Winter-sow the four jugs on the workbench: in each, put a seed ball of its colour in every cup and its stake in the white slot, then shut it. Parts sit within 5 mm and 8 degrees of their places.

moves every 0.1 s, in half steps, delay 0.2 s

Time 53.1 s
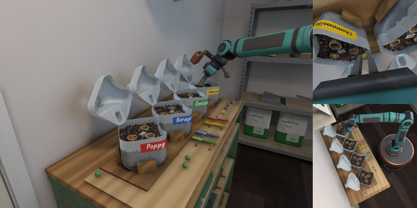C520 R561570514451582530447500415017

R503522521
hold
hold
hold
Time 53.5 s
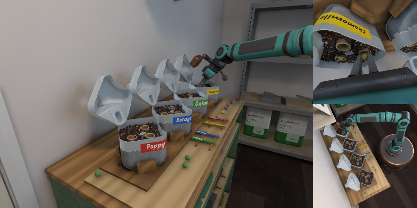C520 R562576522451582530447500415017

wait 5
R499496497500500500512
hold
hold
hold
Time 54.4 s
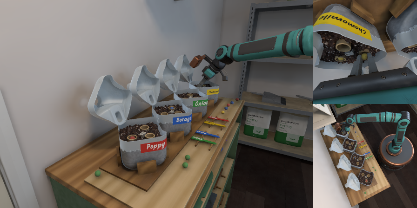C520 R562576522451582531447500415023

R504490498
R512474496
R532460494
R556448490
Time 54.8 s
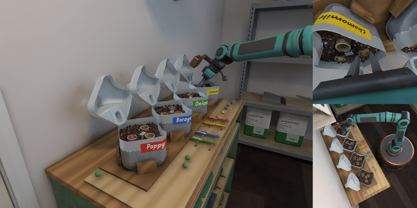C520 R562576522451582530447500415029

R586452487
R610460486
R628478488
R637496488
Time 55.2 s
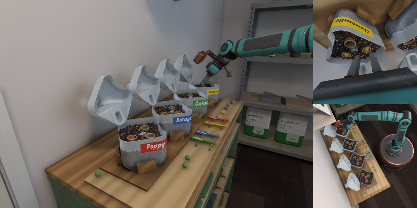C520 R569569521451582531447500415029

R637520491
R634542494
R627562497
R616578499
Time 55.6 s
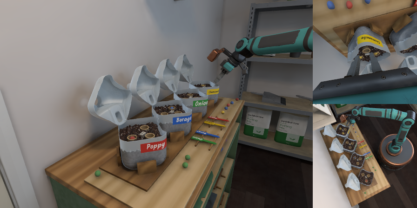C520 R589568519451582531447500415029

R600590501
R580594505
R558590505
R536578506
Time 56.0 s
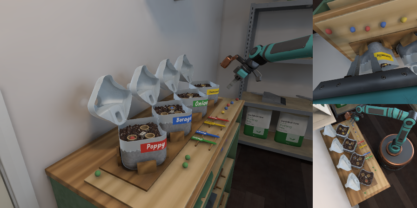C520 R608579519451582530447500415029

R518556504
R509532501
R503514499
hold
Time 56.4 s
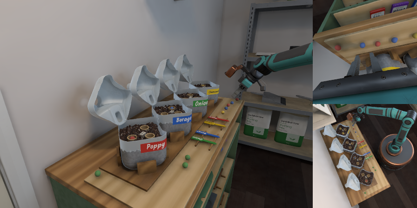C520 R615592520451582530447500415029

R499500497
hold
hold
R496510500
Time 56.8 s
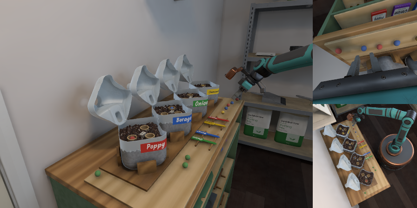C520 R615594521451582530447500415029

R494524501
R491536504
R491540504
R492534502500498500500
R494526501
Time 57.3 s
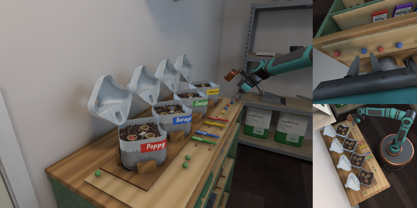C520 R614598521451582530447500415029

R496514500
hold
hold
R499500497500500500497
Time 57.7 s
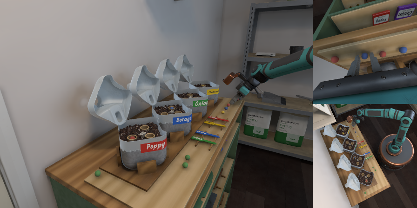C520 R614602522451582530448500415029

hold
R499498497500500500497
hold
R499496497500500500497
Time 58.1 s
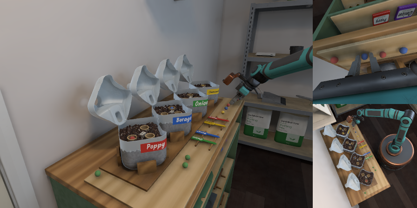C520 R613603522451582530448500415023

hold
R501498498500500500497
hold
R501498498500500500497
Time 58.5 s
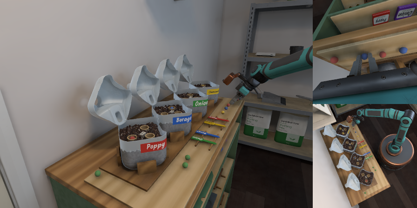C520 R613603522451582530448500415018

hold
R499496497
R493484489
R485470479
R468452464
R452438449
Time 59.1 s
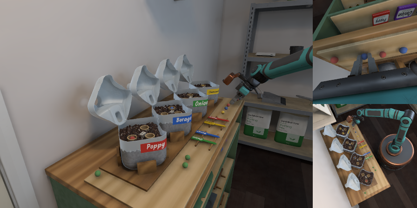C520 R613602522451582530448500415017

R433428433
R423422419
R412420410
R408422405
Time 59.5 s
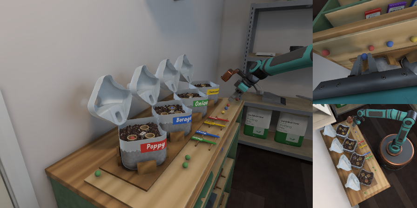C520 R607595515451582530448500415017

R404424405
R402426404
R400430403
R399436402
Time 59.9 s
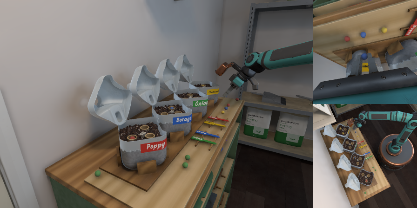C520 R593583502452582530448500415017

R396442402
R394448401
R391456402
R390462401
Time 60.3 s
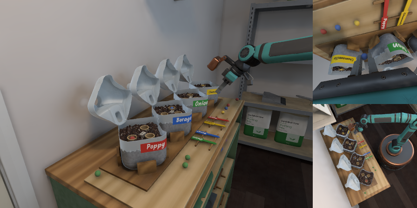C520 R577573487452582530447500415017

R386472403
R383478404
R381488403
R380496402
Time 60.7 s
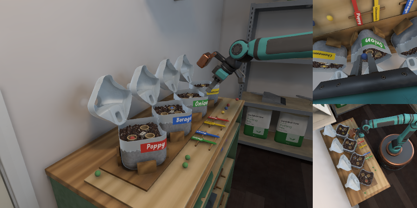C520 R560567472452582530447500415017

R380504404
R379508406
R378514408
R379518406
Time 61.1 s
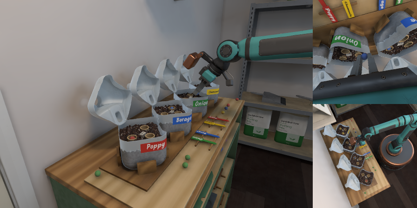C520 R542566457452582530447500415017

R383524408
R387528413
R399528423
R414530434
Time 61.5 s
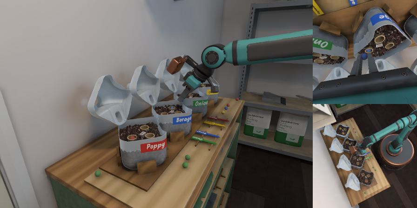C520 R523569443452582530447500415017

R436528451
R459526467
R478516482
R492508490
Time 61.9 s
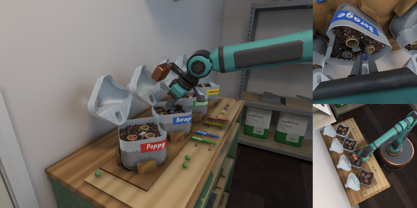C520 R508573432452582530448500415017

hold
hold
hold
hold
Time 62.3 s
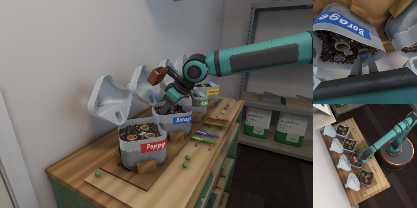C520 R505576430451582530448500415017

hold
R503498502
R505498503
hold
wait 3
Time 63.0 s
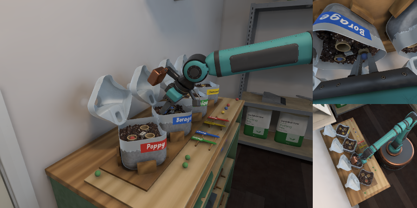C520 R505576431451582530448500415017

R503496499500500500512
hold
hold
hold
R506490494
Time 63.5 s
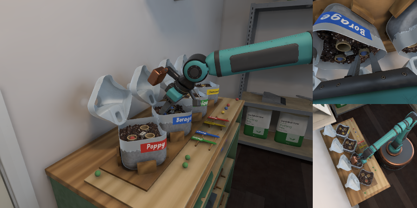C520 R505576431451582530448500415029

R511474483
R520458463
R532448437
R543454416
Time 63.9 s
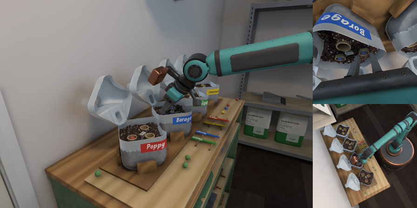C520 R506575430451582530448500415029

R550470401
R552498398
R553530396
R554560397500500500500
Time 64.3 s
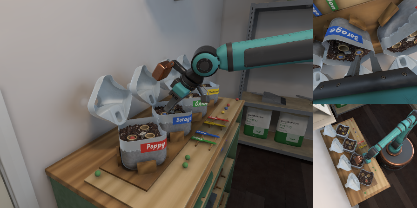C520 R511568419451582530448500415029

R556582398
R553592403
R549594410
R539588426
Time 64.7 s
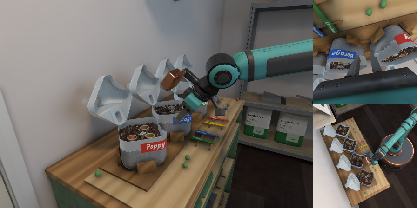C520 R520577401451582530447500415029

R528576444
R518556464
R510532480
hold
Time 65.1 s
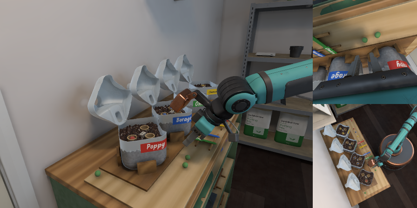C520 R525590391451582530447500415029

hold
hold
hold
R499512502
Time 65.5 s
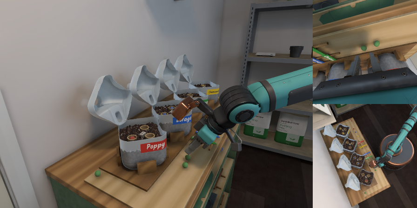C520 R526594388451582530448500415029

R496526502
R492538505
R492542505
R492536505
R495528504
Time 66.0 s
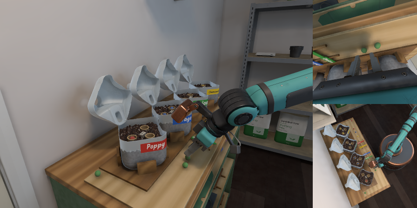C520 R526597389451582530448500415029

hold
hold
hold
R501500498500502500497
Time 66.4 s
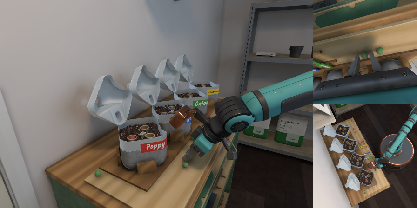C520 R524602389451582530448500415029

hold
hold
R503498499500500500497
hold
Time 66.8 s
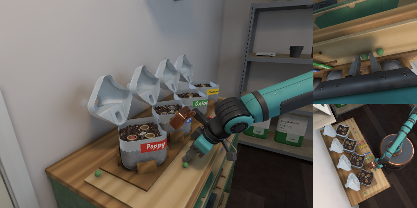C520 R524603389451582530447500415026

R503496499500500500497
hold
R502496501500500500497
hold
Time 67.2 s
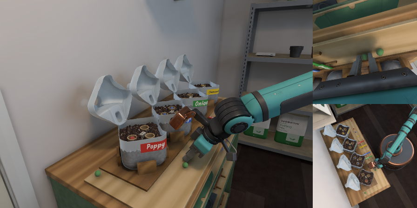C520 R524603389452582530447500415020

R502498501500500500497
hold
hold
R503496499
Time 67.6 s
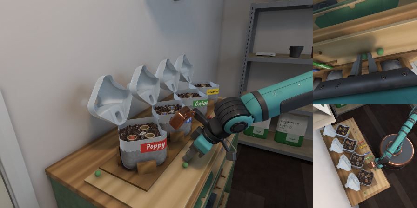C520 R524603390452582530447500415017

R508482505
R517464518
R529444537
R541428556
R548416575
R554408590
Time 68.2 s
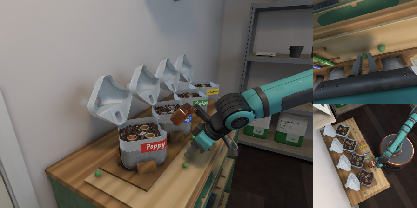C520 R526599392452582530447500415017

R555408605502500501500
R554408614
R547414621
R541418627
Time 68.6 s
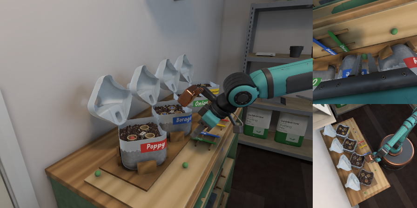C520 R533586405452582530447500415017

R533428633
R524436640
R513452645
R506466650
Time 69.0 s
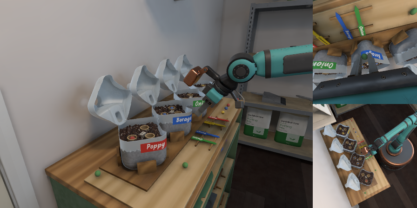C520 R540573424451582530447500415017

R501480654
R498492654
R497502656
R500512655
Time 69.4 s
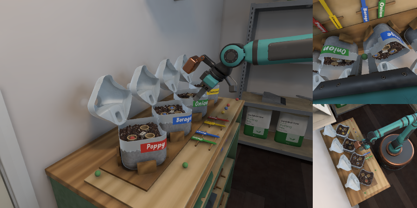C520 R542567446451582530447500415017

R502520652
R506526645
R510528628
R512530609
